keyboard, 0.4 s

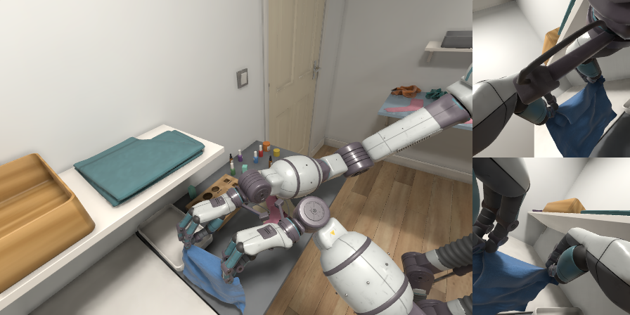R -185 556 392, -59 75 -29, -68 -66 -33, 0, tips 18 54 151, 30 66 153, 6 68 154. L -64 557 298, -58 75 -31, 67 66 34, 0, tips 21 -57 150, 34 -65 153, 5 -66 153. Base. Camera 755, -5 57 82, 100 9 0

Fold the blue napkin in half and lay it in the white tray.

R> a18 r12 s25 k1 j3 L> a18 r11 s24 k1 j3
